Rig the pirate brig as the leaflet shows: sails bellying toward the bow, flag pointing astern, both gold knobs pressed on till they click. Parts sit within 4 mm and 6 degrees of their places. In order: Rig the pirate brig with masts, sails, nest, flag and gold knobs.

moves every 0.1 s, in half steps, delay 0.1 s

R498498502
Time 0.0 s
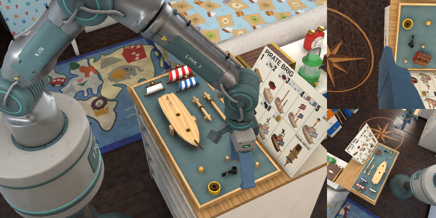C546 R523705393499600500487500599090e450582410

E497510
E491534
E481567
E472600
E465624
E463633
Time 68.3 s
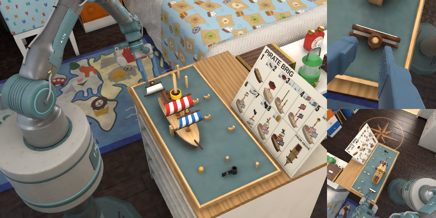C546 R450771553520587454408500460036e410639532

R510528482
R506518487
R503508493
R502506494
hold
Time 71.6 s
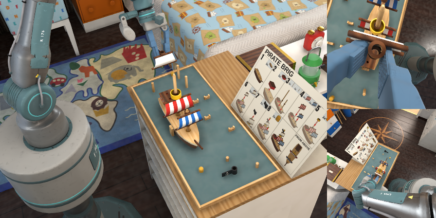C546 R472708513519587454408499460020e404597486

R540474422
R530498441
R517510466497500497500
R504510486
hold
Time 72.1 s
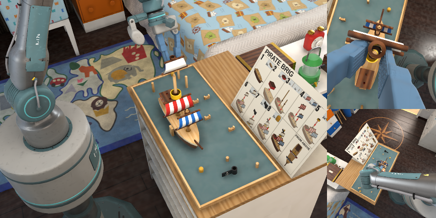C546 R480705499520586453408500461020e405596480

hold
hold
R497506497500502500500
R494516498
R496522498501502498500
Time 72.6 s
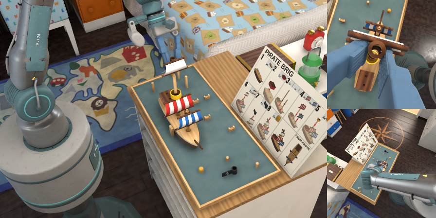C546 R480706498519586453408500461020e406597481

R496522498
R497526497
R497532497
R499542497
R498548499
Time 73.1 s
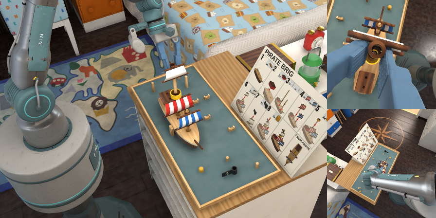C546 R479714498520586453407501462020e409599484

R496552498
R496552498
R496550500
R497542501
R497528501
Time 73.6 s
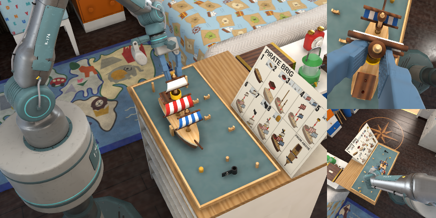C546 R479729499520586453408500462020e415604489

R498516499500500500514
R497506497
hold
hold
hold
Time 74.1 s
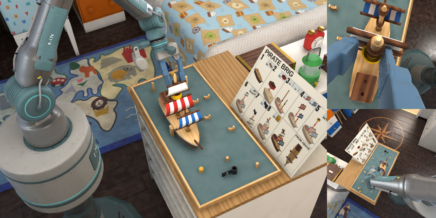C546 R479732499520586453408500462034e417606490

hold
R495490502
R489480506501498498500
R485458515501500498500
R485440520502504501500
R494428508506516502500
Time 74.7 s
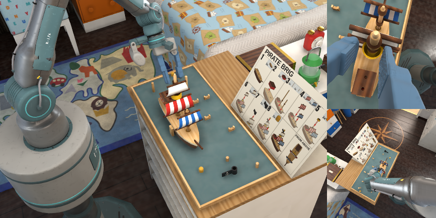C546 R477725502520586453407501463034e412602489

R509426489509528504500
R524436462511536504500
R533450445512536503500
R541470435512536503500
R543488430510536501500
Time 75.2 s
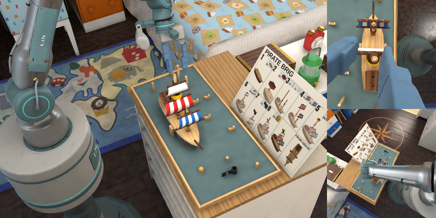C546 R483710493504591459400501492034e413599479

R546506430510536499500
R545518431510536498500
R544528432512536497500
R544536434512536497500
R543544437511534496500
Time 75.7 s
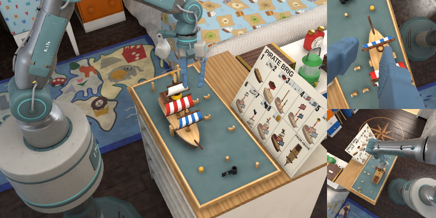C546 R496716475492595469403500526034e425604470

R542548439511534495500
R544552441511536494500
R544556443510536494500
R542560446510534493500
R541562446509534492500
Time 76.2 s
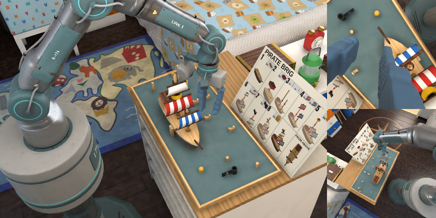C546 R508731460487598482417499556034e439613461

R542566448508536490500
R542570450507536490500
R541572453508534491500
R542574454508534489500
R541578456508536488500
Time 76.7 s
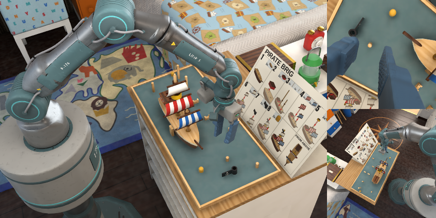C546 R520751447491599493440500580034e451627452

R539578459507536488500
R536578464505532489500
R530572471504530489500
R519554483503522490500
R509534493500514494500
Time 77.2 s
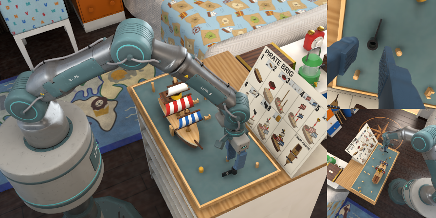C546 R529771438498600500465499593034e460642444

R502512501500506496500
R499502502
hold
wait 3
R497498503
R496496505
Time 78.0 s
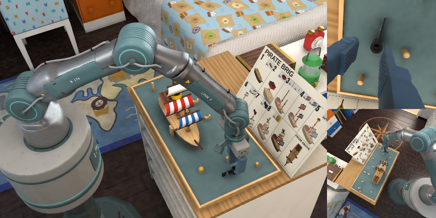C546 R530773437500600500467500594034e460643444

R498496506
hold
R497498501
hold
R497502501
R497512503
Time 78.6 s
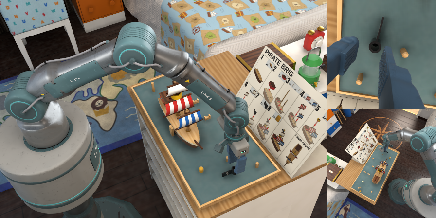C546 R529773438500600500467500594034e460643444

R495524502
R497534501
R498536499
R498528499
R499516497
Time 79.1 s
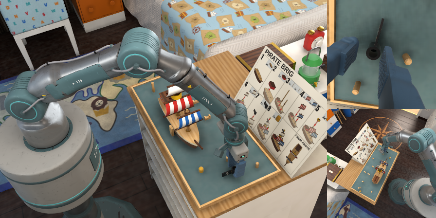C546 R529781438499600500467500594034e463649444

R499508497
R498504499
hold
R497498501
R497498501500500500466
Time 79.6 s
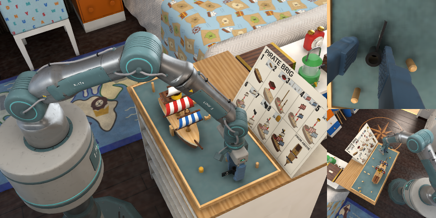C546 R529783438500600500467500594034e463650444

hold
hold
hold
hold
hold
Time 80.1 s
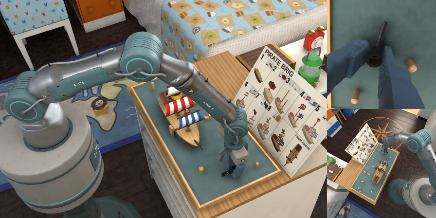C546 R529783438499600500467500594019e463650444

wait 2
R497484501500502500500
R495468502500508500500
R488442511500518500500
R479424520499528502500
R473410530499534502500
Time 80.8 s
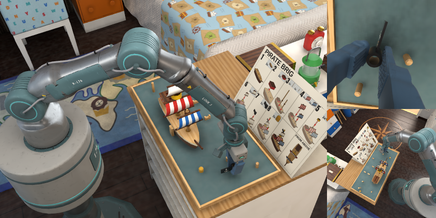C546 R528775439500600500476500597019e459641445

R466406536500538502500
R461406543502538502500
R459408547502538502500
R458410548502540504500
R460410551500540504500
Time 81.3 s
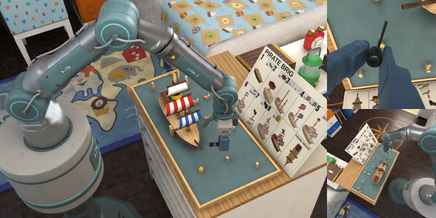C546 R519751449499600500511500599019e447621451

R458410553501538504500
R455412555500538502500
R457412557502538501500
R457414560503538501500
R455416563502538504500
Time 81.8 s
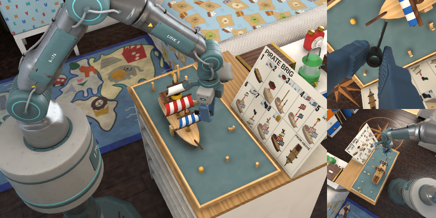C546 R508728464498600502546499589019e430606457

R452420566502540503500
R453424570502540503500
R452430575501538502500
R448444583501538501500
R447462588504538501500
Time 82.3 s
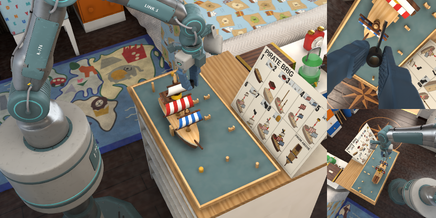C546 R496708482498600503574500567019e414597463

R448492585503536503500
R455518574502534501500
R471530550502526501500
R484526526503516499500
R493516505
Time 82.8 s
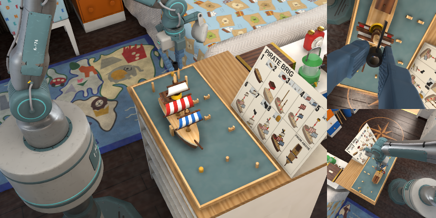C546 R485710501499600504591500542019e411596469

hold
hold
R498496499
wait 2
R499498497
R500498496
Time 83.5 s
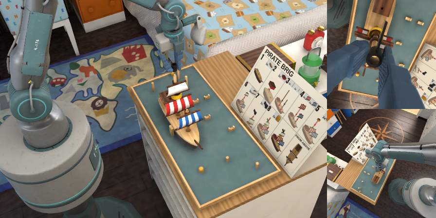C546 R485711501499600505591499541019e411596469

hold
hold
hold
R495506498499500502500
R495514498
R496520498
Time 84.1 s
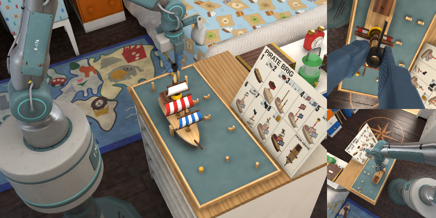C546 R485713501498600504591500541019e412596469

R496522498502500501500
R496524498
R496524498
R493528501
R491530505
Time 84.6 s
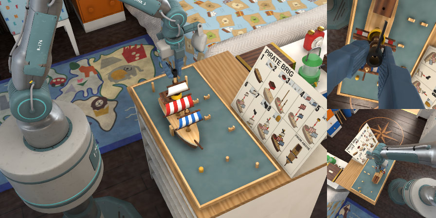C546 R484719501497600505591500541019e415598470

R494524504
R496516500500500500514
hold
hold
hold
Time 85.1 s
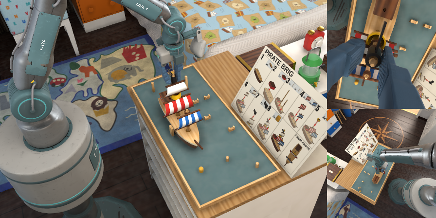C546 R483725501497600505591501541033e417599471

hold
hold
R503490499
R505478498499498497500
R504454495
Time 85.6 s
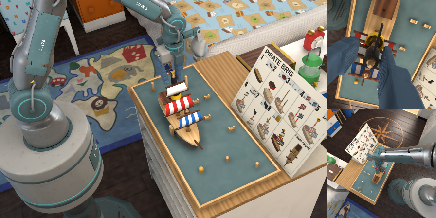C546 R484723501498600505591500541033e416599471

R502436490500494500496
R510438469500482500500
R518454449498470499500
R520478432498462499500
R519500423498462499500
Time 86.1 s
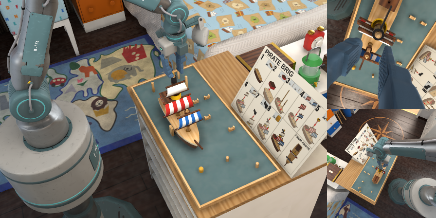C546 R488710492498600504581499559029e412596466

R516522423497462500500
R515536426497462500500
R513546432499462499500
R511552434499462499500
R509558437499462498500
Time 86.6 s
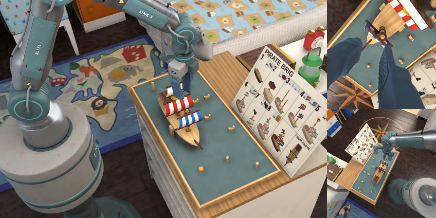C546 R492721473497600502555500583029e419599460

R508562440498462497500
R509566442496462498500
R509568445497462499500
R509572447499462498500
R509572449499462496500
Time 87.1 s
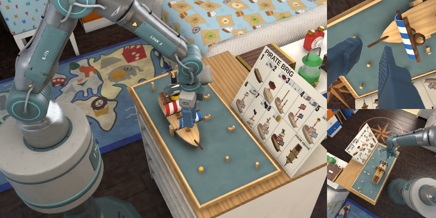C546 R495739458497600501522500597029e431606455

R507574451497462497500
R507576452498462498500
R508578455500462498500
R510580458500462498500
R508578466498464498500
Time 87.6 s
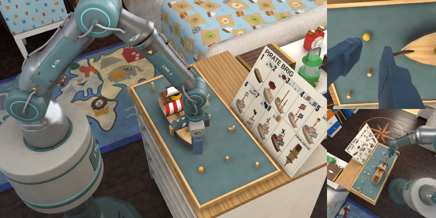C546 R498761445498600500487500599029e444618448

R505572474498468498500
R501552484498476498500
R500532492499486498500
R499512498501494498500
hold
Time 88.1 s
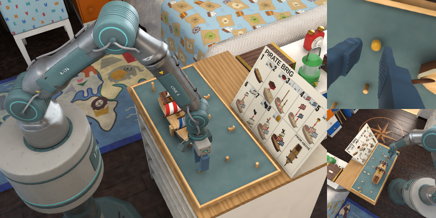C546 R499774441499600500468500595029e451627445

hold
hold
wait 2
R499498504
hold
hold
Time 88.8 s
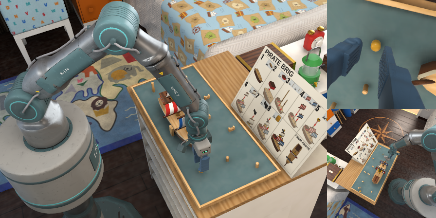C546 R499774442499600500468500595029e451627445

hold
R497506501
R497518503
R497532501
R498538499
R498532499
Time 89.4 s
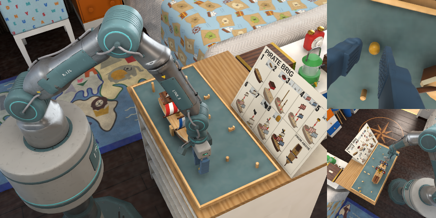C546 R499780442499600500468500595029e454632445

R499520497
R501510498
R499506497
hold
hold
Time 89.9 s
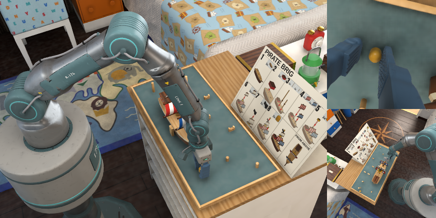C546 R499784441499600500468500595029e456635445

R497498501498500499470
hold
R499498502500500500500
hold
hold
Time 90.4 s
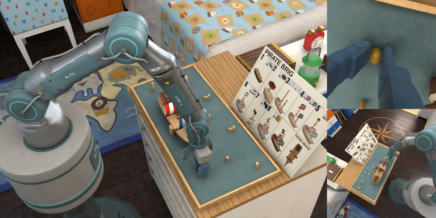C546 R500784441499600500468500595016e456635445

hold
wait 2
R497486501500498500500
R495476503498494499500
R493460502498484499500
R492448504500474500500
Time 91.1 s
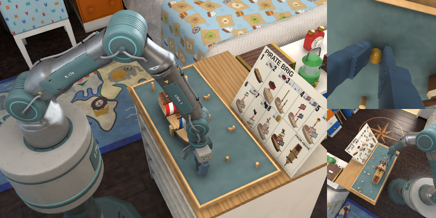C546 R499781441500600499465501594016e454631445

R491436507502466501500
R491432509500462500500
R490430513499462502500
R489428517499462502500
R489428521502462501500
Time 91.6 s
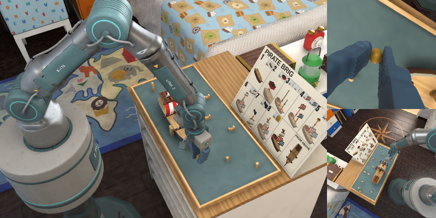C546 R497764443500600499437501578016e444618448

R489430525501462501500
R490430530500462503500
R490430535498462501500
R488432541500462500500
R488436545501462502500
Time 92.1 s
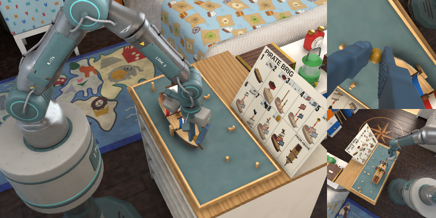C546 R495746451500600499414500550016e432607452

R487440552501462502500
R487448560501462502500
R484462567501462502500
R483476573501462502500
R484500571502464500500
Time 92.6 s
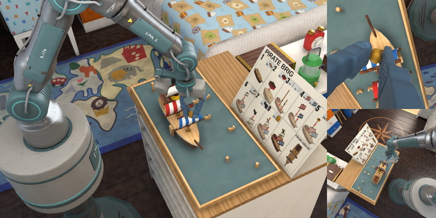C546 R492733466499600499401499517016e424602460

R484518561502468500500
R489524539502476500500
R492518520502486500500
R496508506502494500500
R498500500500498500500
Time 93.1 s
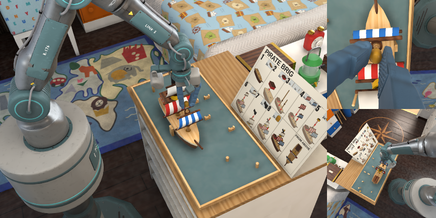C546 R489737478499600500400499494016e425603464

hold
R498498500
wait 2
R498498498
hold
R496498498
hold
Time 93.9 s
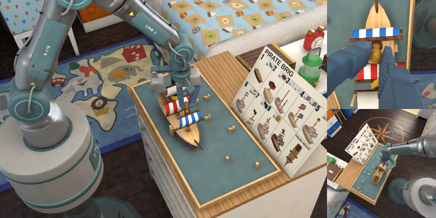C546 R489737478499600499400499494016e426603464

hold
hold
R500504498502500502500
R502512496506500504500
R502518496
R500518498
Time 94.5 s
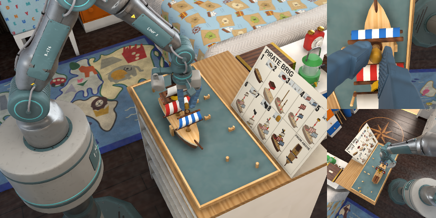C546 R489740477496600502400497494016e428605464

R498514500
R496512500
R496510500
R498510500
R498506500
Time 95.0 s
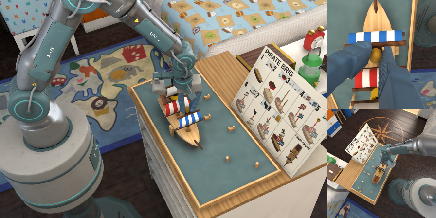C546 R489743477497600502400497494016e430607464

R498506500
hold
hold
R496504500498500500500
R496502500496500498500
R496498502494500496500
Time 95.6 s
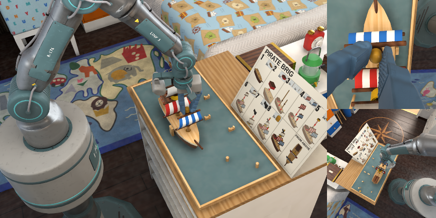C546 R489743478497600501400497494016e430607465

R496496502494500496500
R496494502494500496500
R496492500494500496500
R496492500
hold
